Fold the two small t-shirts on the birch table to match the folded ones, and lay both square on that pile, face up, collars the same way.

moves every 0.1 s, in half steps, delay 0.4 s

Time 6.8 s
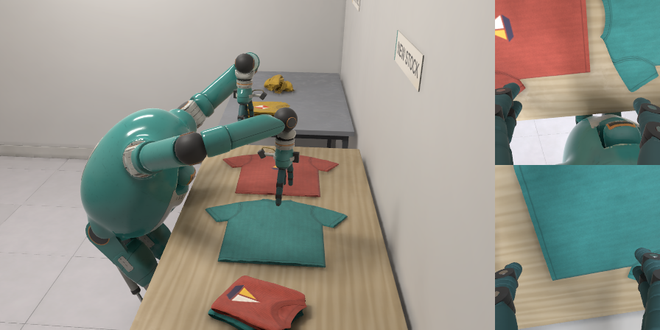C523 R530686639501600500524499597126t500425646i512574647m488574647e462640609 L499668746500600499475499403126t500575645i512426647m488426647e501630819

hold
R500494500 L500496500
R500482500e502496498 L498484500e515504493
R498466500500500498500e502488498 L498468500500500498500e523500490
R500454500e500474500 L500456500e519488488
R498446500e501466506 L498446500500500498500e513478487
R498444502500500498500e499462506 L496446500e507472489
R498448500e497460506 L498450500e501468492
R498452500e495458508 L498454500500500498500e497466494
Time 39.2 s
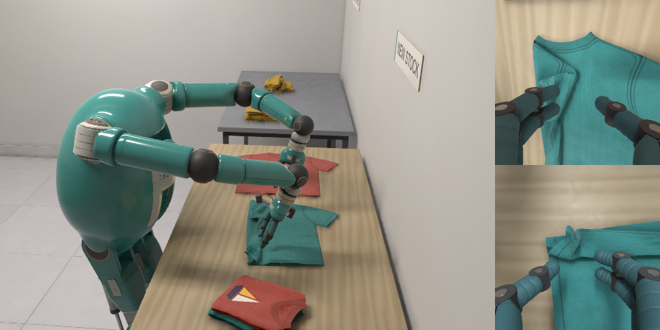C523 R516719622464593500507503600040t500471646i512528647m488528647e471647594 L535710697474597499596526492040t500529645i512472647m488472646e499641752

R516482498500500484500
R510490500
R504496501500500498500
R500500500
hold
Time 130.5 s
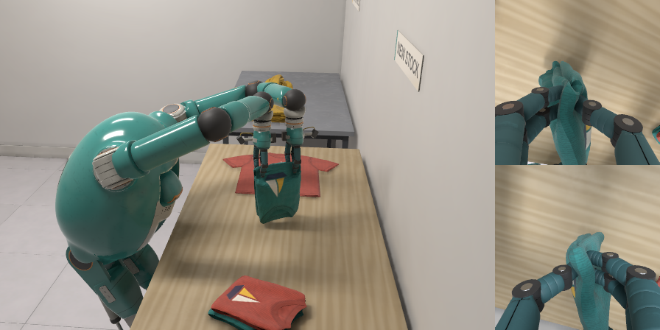C523 R514683666502599490478510597003t500497644i512516647m488519646e479621606 L541683674504599490521489403005t500502644i512479646m488480646e510638748

R510498473493478496500 L500498494491476496500
R510498473493478496500 L500500494491478496500
R509498471491478496500 L500500492493478496500
R511498470491476496500 L500498490493476496500
R511498470493476496500 L500498490492476494500
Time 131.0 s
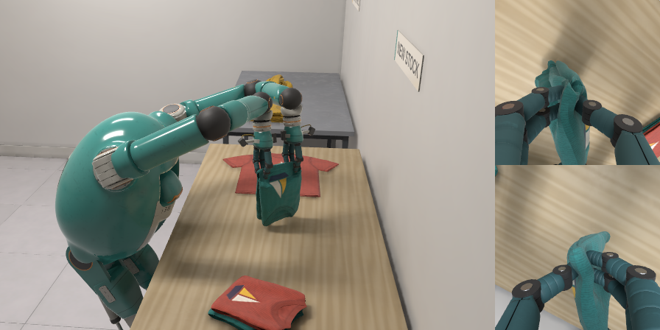C523 R516682660509598482458520589003t500497644i512516647m488519646e478620603 L541682673510598482541479411005t500502644i512479646m488480646e508639753

R513500468495476495500 L497500488492476494500
R513500468495476495500 L497500488495476495500
R512500466495476495500 L499498486495474495500
R512498466495476495500 L498498484494476493500
R513498468495476495500 L498498484494476493500
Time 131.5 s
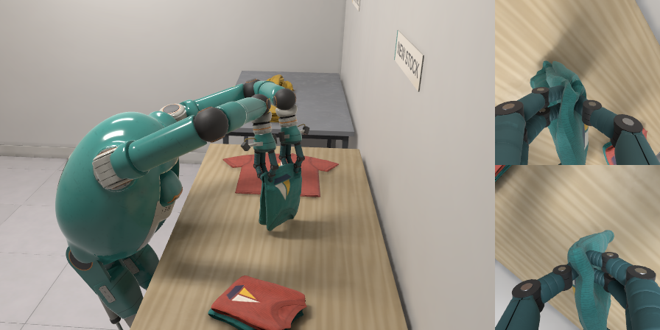C523 R520682652518596478441528576003t500497644i512516647m488519646e476619597 L542682670519596478558471424005t500502644i512479646m488480646e508638754

R513500470495476495500 L496498484495476495500e501490485
R515500468494476493500 L496500483495476495500e502490485
R515500468496476493500 L496500483497476495500e503490481
R515500469497478495500 L496500483497478495500
R515498469497478497500 L498498482496478493500
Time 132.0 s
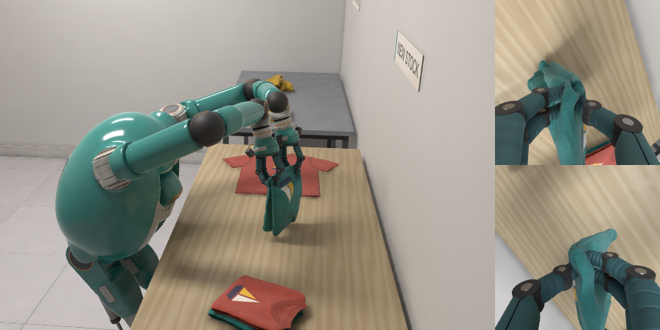C523 R524681643527594479427535559003t500497644i512516647m488519646e474619589 L541682666529593478572464441005t500502644i512480646m488480646e508637751

R514500472497478497500 L496500484497478495500
R514500472499480494500 L496500484499480494500
R512500474499482494500e485500471 L496500483499480494500
R512500474499482496500 L496500483499482496500
R513500476499482496500 L497500486499482496500
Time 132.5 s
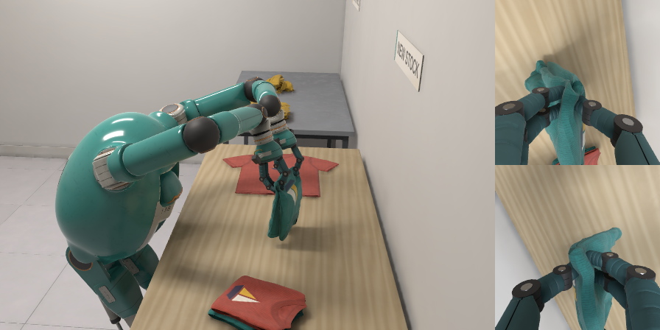C523 R528681635536592483418540541003t500497644i512516647m488519646e471621579 L540681661538591482581458459005t500502644i512480646m488480646e510635746

R511502479499484496500 L497502486499484496500
R510498481499486496500 L497498486499486496500
R507500488 L498500492500490498500
R503500495
hold
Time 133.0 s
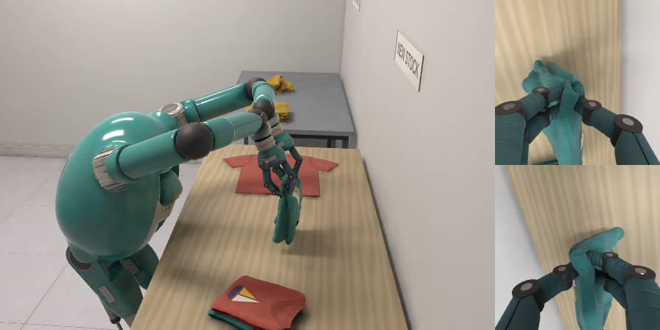C523 R532681629543590488414544526003t500497644i512516647m488519646e467622572 L539682656545589488585454474005t500502644i512480646m488480646e511633738

hold
hold
R500500498500500500500
R500500500
hold
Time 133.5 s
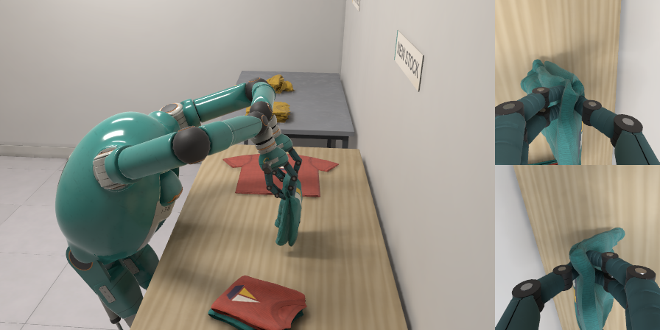C523 R533681627544589490413545521003t500497644i512516647m488519646e466623570 L539681655546588490586453479005t500502644i512480646m488480646e511633736

hold
hold
hold
hold
hold
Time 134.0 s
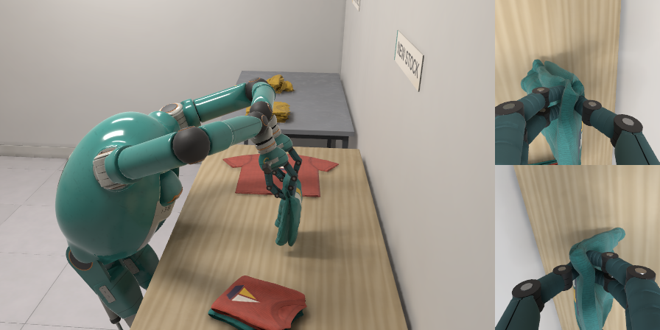C523 R533681627544589491413545521003t500497644i512516647m488519646e466623570 L539681655546588490586453479005t500502644i512480646m488480646e511633736

R498488500500500498500e500500498 L499490502
R498470500e501502496 L499470502500500498500e499498502
R498450500500500498500e499496496 L499448502e494490501
R498438500500500498500e494484501 L499440502500500498500e488474501
R498438500500502498500e491478504 L499438502e484468500
R498454499500502498500e489480507 L499456502e483472498
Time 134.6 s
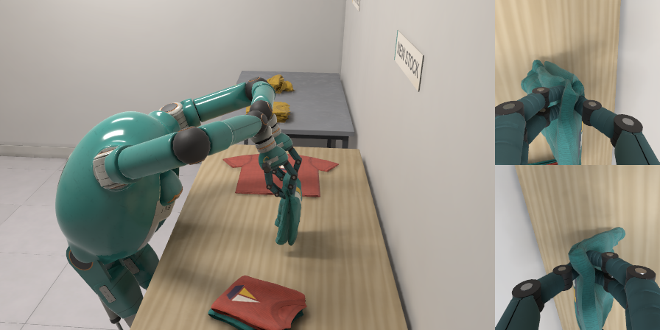C523 R533679627545589490414546520003t500497644i512516647m488519646e466623570 L538680655547588490585452479005t500502644i512480646m488480646e511632736

R500462500e486478510 L500462502500502500500e480470501
R500470498e484480512 L500470502e475472500
R501478498500500502500e482486517 L502478501500500502500e472478497
R503496497501500506500e482496519 L504496501501500504500e470486495
R506516499501500506500e493514514 L506516500501500506500e484506496
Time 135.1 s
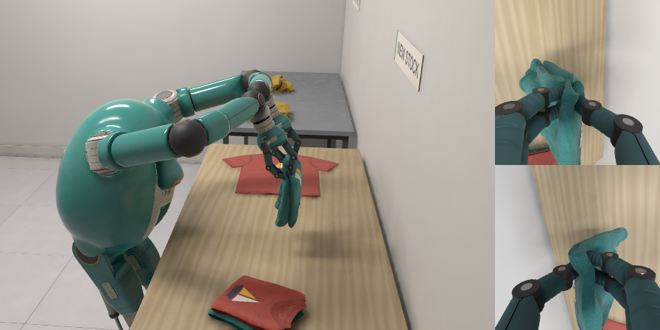C523 R532662627547587490415548520003t500497644i512516647m488519646e463617571 L538663655548587490584451479005t500502644i512480646m488480646e506624736

R504524499e503520503 L504524501
hold
hold
hold
hold
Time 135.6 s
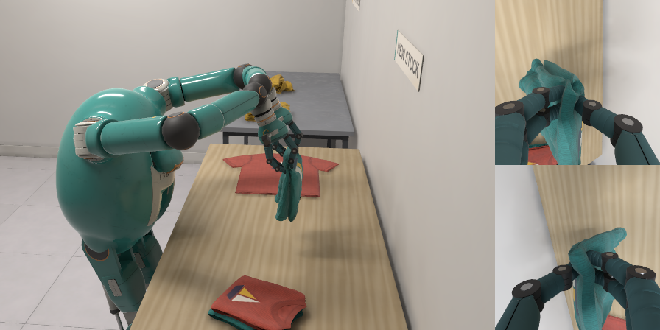C523 R533662627544589491413545520003t500497644i512516647m488519646e460617574 L538662655546588491586453479005t500502644i512480646m488480646e501622734

hold
hold
hold
hold
B500496498
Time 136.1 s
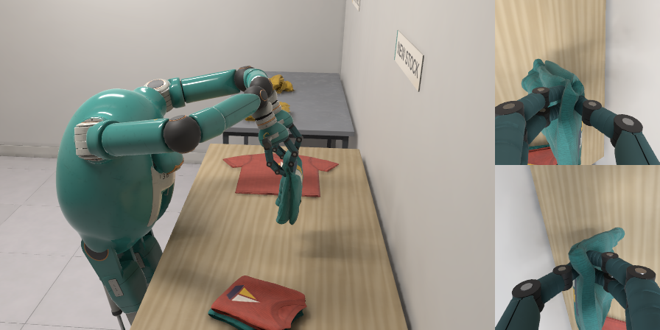C523 R533662627545589491413546520003t500497644i512516647m488519646e461617574 L538662655546588490586453479005t500502644i512480646m488480646e501622734

B501491494
B501486490
B502482487
L500498500 B502478485
B502474483
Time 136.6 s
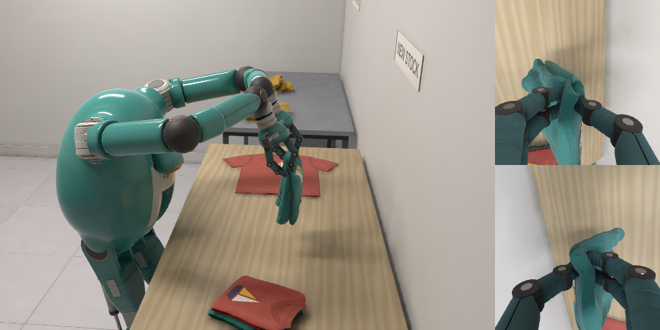C523 R532662626545589490413546520003t500497644i512516647m488519646e460617573 L538662654546588490586453479005t500502644i512480646m488480646e501622734

B502470480
B502467478
B503465477
B503464476
B503463475
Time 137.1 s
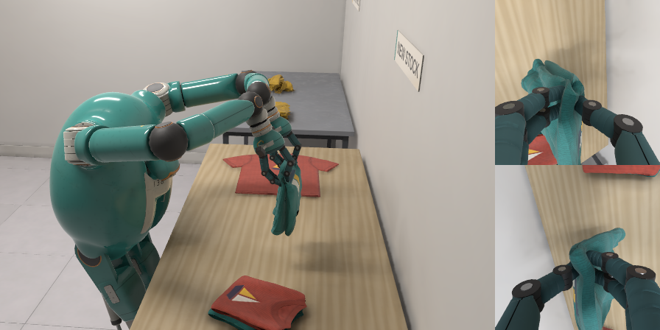C523 R528662607544589488415546525003t500497644i512516647m488519646e453617560 L535662635545588487584453474005t500502644i512480646m488480646e502622718

B502463475
B502464475
B502465476
B503467478
B503470480
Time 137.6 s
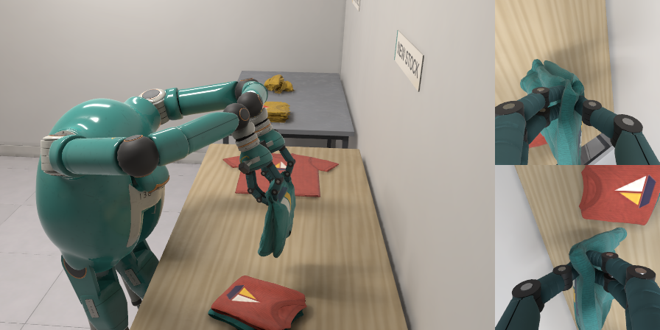C523 R517662576543589484417546533003t500497644i512516647m488519646e439617537 L527662603544588484582453466005t500502644i512480646m488480646e502622690

B502473482
B501476484
B501481487
B501485490
R503498501 B501490493
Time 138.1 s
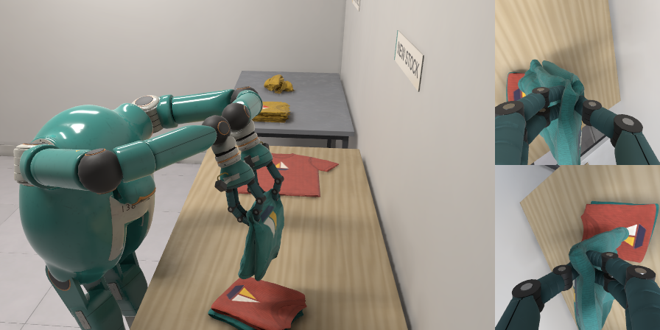C523 R504662547541589480421546540003t500497644i512516647m488519646e421617513 L516662573542588480578453459005t500502644i512480646m488480646e499622659

B501495496
hold
hold
hold
hold
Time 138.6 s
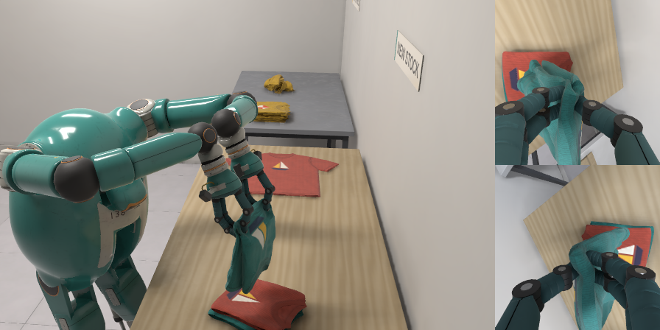C523 R498662536541589479422546543003t500497644i512516647m488519646e415617506 L511662562542588478577453456005t500502644i512480646m488480646e497622649

hold
R500500500500500500500 L500500500
hold
hold
hold
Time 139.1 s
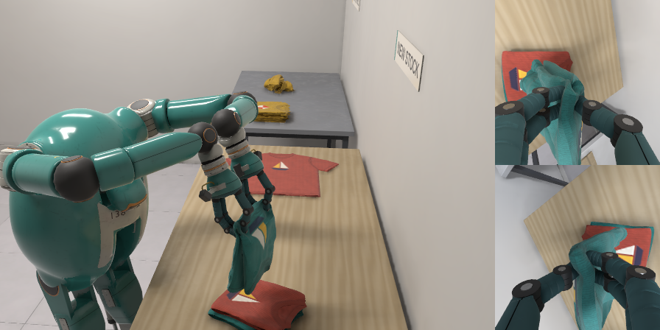C523 R498661536541589479422546543003t500497644i512516647m488519646e414617505 L512662562542588478577453456005t500502644i512480646m488480646e497622649

hold
hold
hold
hold
hold
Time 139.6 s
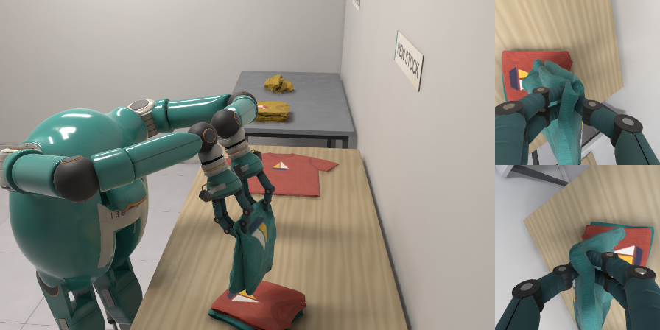C523 R498662537541589479422546543003t500497644i512516647m488519646e414617505 L511662562542588478577453456005t500502644i512480646m488480646e497622648

hold
hold
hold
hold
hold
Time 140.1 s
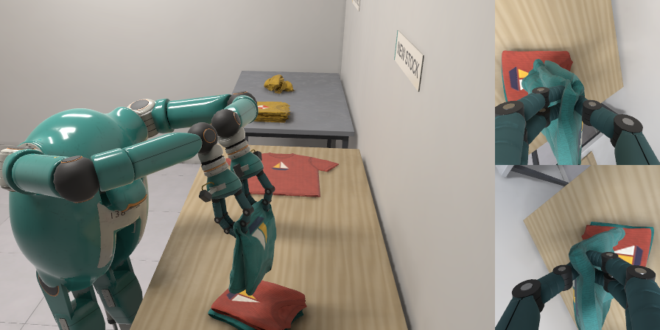C523 R498662537541589479422546543003t500497644i512516647m488519646e414617505 L511662562542588478577453456005t500502644i512480646m488480646e497622648

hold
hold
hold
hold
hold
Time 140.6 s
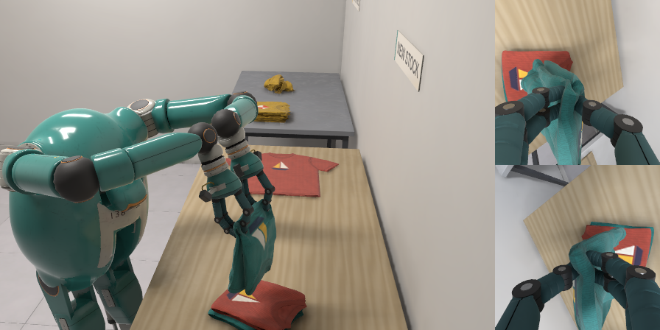C523 R498662537541589479422546543003t500497644i512516647m488519646e414617505 L511662562542588478577453456005t500502644i512480646m488480646e497622648

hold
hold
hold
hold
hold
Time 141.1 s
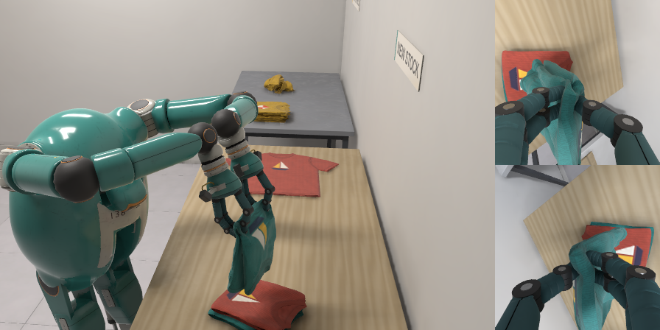C523 R498662537541589479422546543003t500497644i512516647m488519646e414617505 L511662562542588478577453456005t500502644i512480646m488480646e497622648

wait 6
R510500497 L511500499
R519500494499502498500 L523502496499500498500
R526502492 L528504493499502498500
R527502491499502498500 L528504493499502498500
R528504493498502497500 L528504493499502498500
R530504492 L530504492499502498500
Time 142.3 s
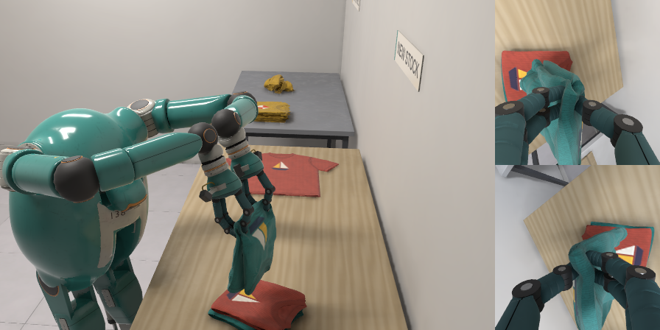C523 R499662536541589479422546543003t500497644i512516647m488519646e415617506 L512662561542588478577453456005t500502644i512480646m488480646e497622648

R529506490498502497500 L532506491498502497500
R531508489 L533508490
R532508488498502497500 L534510492498502497500
R532508488 L534510492
R532510488498502497500 L535510489500502496500
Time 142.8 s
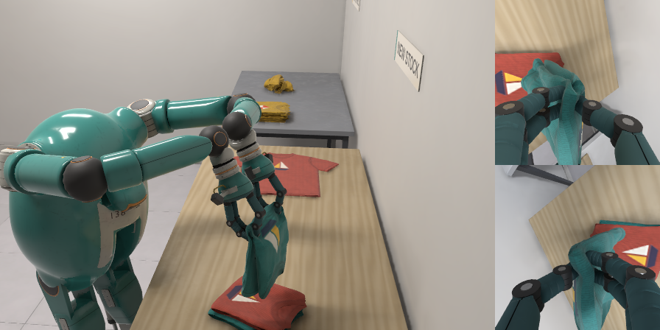C523 R507663534542588477423548543003t500497644i512516647m488519646e419619510 L521663559543587476575451456005t500502644i512480646m488480646e497623647

R532512488498502497500 L537510488500502496500
R533512486498502497500 L537512488498502497500
R533512486499502494500 L537514488498502497500
R536514486499502494500 L537516488497502495500
R537516484498502497500 L538516485
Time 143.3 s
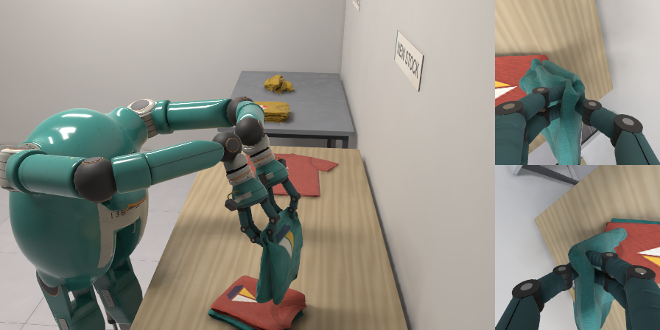C523 R515665531544586475425550543003t500497644i512516647m488519646e423621513 L529665556545586475573448456005t500502644i512480646m488480646e497625645

R537518481498502497500 L541518483498502497500
R540520477497504495500 L545520481497502495500
R540522477497504495500 L544522480497502495500
R540524477497502495500 L543524478497502495500
R534526478497502495500 L537526481497502495500
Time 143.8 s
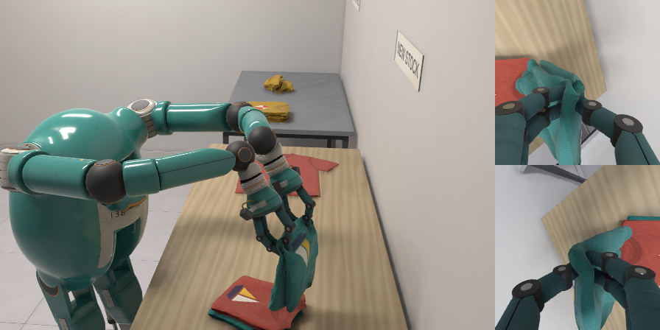C523 R526669527547584474427554543003t500497644i512516647m488519646e428625519 L540669552547584473571445456005t500502644i512480646m488480646e496629641

R525530483497502495500 L529532486499502494500
R511536491496502493500 L515538494499500494500
R502544496496500493500 L504544500497500495500
R494542501497500495500 L495542503496500493500
R487536505497502495500 L490538510496500493500
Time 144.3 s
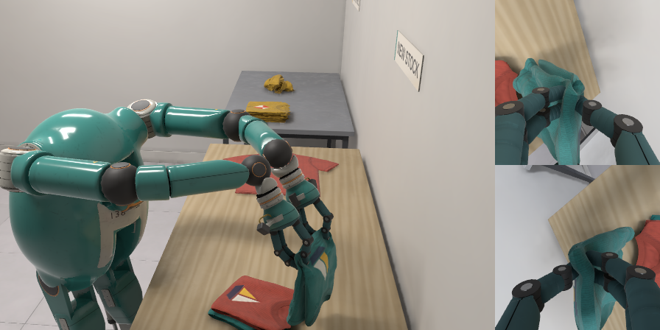C523 R535675522549582471430557543003t500497644i512516647m488519646e433630526 L549675546550581470569442456005t500502644i512480646m488480646e495632635

R479522512497502495500 L481524515497500495500
R469510515497500495500 L471512519498500497500
R463502519499500494500 L463502524498500497500
R456500523500502496500 L456502528498500497500
R454502524498502497500 L456504528498500497500
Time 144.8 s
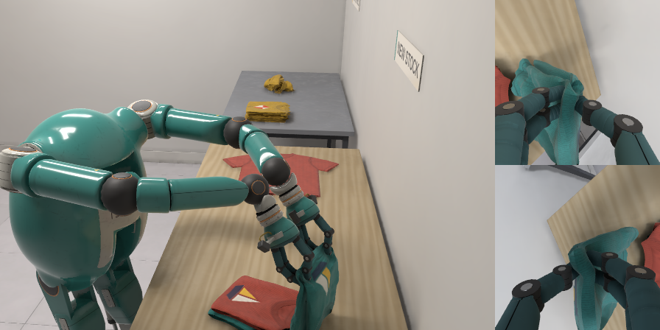C523 R535685522553579468433562541003t500497644i512516647m488519646e432635523 L550685546554578468565437458005t500502644i512480646m488480646e495638637

R456502523498500497500 L458504527498500497500
R459506521498500497500 L461508525498500497500
R461510520498502497500 L462512522497500495500
R464516518498502497500 L464516521
R466516517498500497500 L468518521498500497500
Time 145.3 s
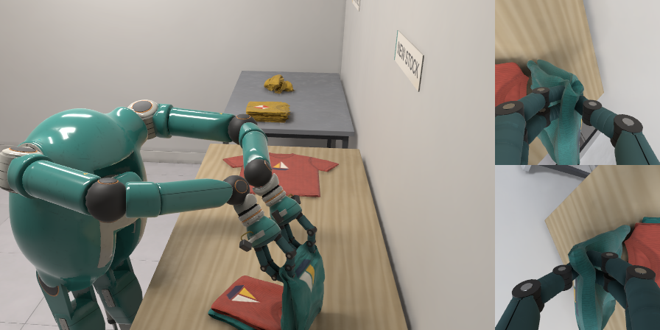C523 R525686527556576467436565540003t500497644i512516647m488519646e426634514 L540686551557575466563434459005t500502644i512480646m488480646e498639646

R469518515498500497500 L471520519e502504515
R471520514 L472520516501500497500
R473520513499500498500 L474518515
R476522514499500498500e494504494 L477522516499500498500
R477522513499500498500 L478522515
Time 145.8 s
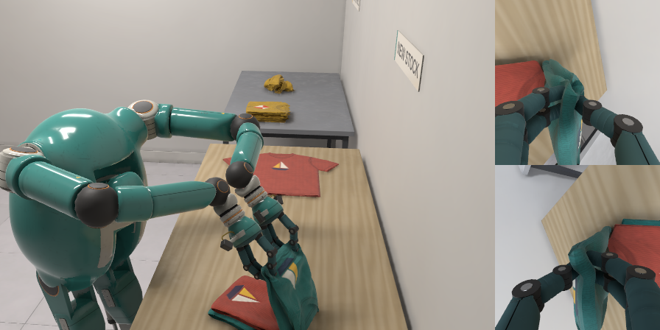C523 R515689533559573465438568539003t500497644i512516647m488519646e422634509 L530689557560572464560430461005t500502644i512480646m488480646e500641653

R479520512 L477524513499500498500
R478524510499502498500 L479524512499500498500
R480524509 L481524511
R483524510 L483524510
R483522507 L484524509499500498500
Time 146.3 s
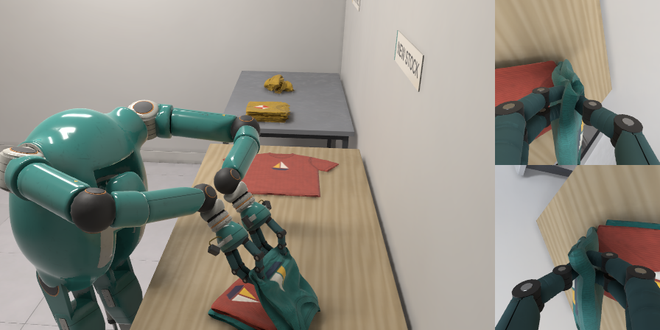C523 R508695537560571465439570538003t500497644i512516647m488519646e420637507 L522696561561570464559429462005t500502644i512480646m488480646e500644656

R485522506 L486522508
R487522505499500498500 L488522507
R493512504 L493512504
hold
hold
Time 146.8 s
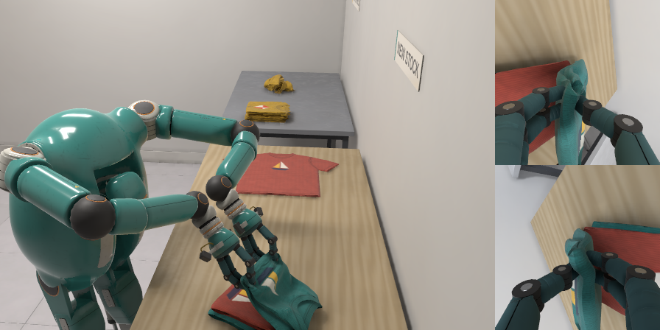C523 R503702540561571464440571538003t500497644i512516647m488519646e419641507 L517702564562569463558428462005t500502644i512480646m488480646e500649658

R500500500
hold
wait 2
R497504502 L498506504
R491510505 L492510507
R488514507 L489514509
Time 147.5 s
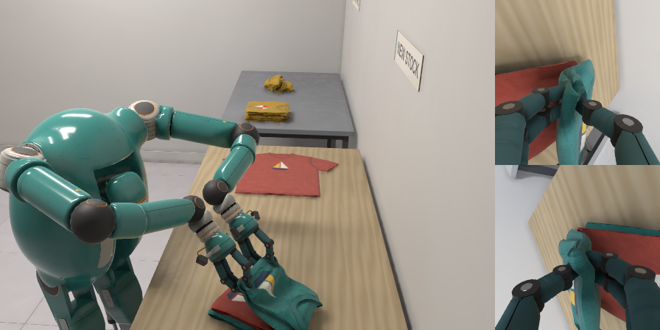C523 R501704540561570464441571538003t500497644i512516647m488519646e419642507 L516704565562569463558428462005t500502644i512480646m488480646e499650658

R485516506 L486514508
R483518507 L484518509
R483520510 L483520510
R483520510 L484520512e499508503
R481522511 L482520513
R479522512e501508502 L482520513
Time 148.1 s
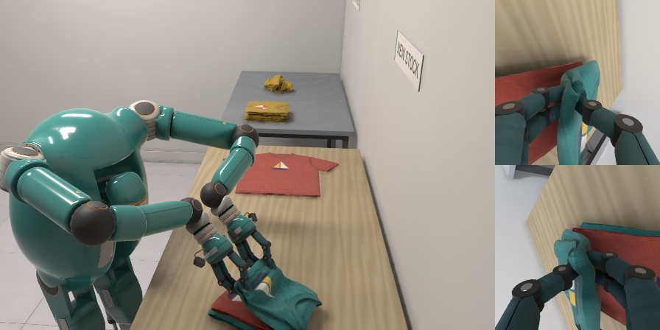C523 R499707542561570464441571538003t500497644i512516647m488519646e419644507 L514707566562569463558428462005t500502644i512480646m488480646e499652658

R481520511 L481522511
R483518510 L481520511
R480520509 L481520511
R482518508 L483518510
R483516507 L484516509
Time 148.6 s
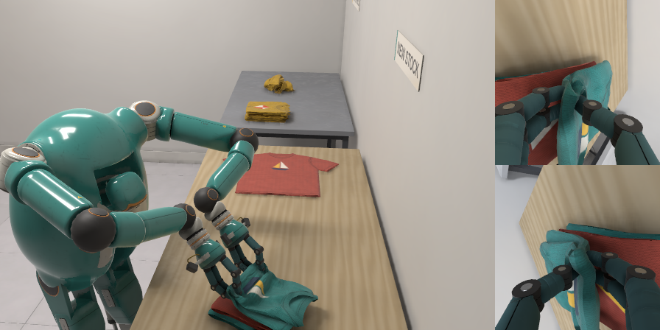C523 R494713545561570464441571538003t500497644i512516647m488519646e419648507 L508713569562569463558428462005t500502644i512480646m488480646e499656659

R488514507 L488514507
R490512506 L490510506
L493506504
hold
R499500498 L501502502
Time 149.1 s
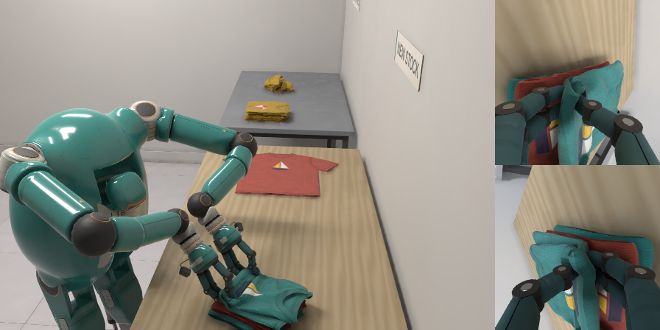C523 R489718547561570464441571538003t500497644i512516647m488519646e419652508 L504718572562569463558428462005t500502644i512480646m488480646e498660660

hold
hold
hold
hold
R500498500501500502500t500518489m500485495 L500498500501500502500t500483490m500515495
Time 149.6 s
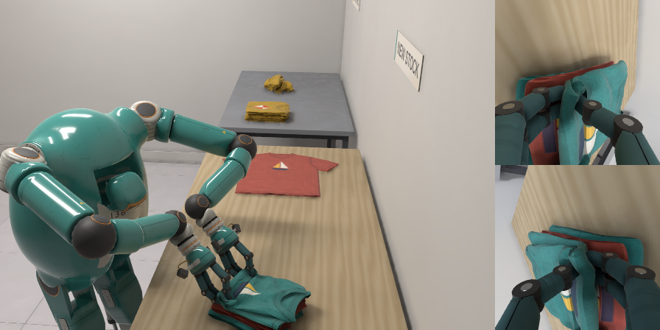C523 R488719548561570464441571538003t500497644i512516647m488519646e419652508 L502719572562569463558428462005t500502644i512480646m488480646e498660660

R502496499502500503500t500507495i500490496m500492497 L502496499t500494495i500509497m500509497
Rt500485501i500506500m500505500 L504496500502500503500t500515501i500496500m500496500
R501496497501500502500t500471501i500517500m500514500 L502496499502500503500t500529502i500487501m500487501
R501496497502500503500t500472501i500519500m500516501 L502496499502500503500t500528502i500484501m500485501
R502496499t500478500 L501496497t500523500i500489501
R502498499502500503500t500491500 L501496497502500503500t500510499i500495500m500493500
R502498499502500503500m500504500 L501498497t500503500m500495500
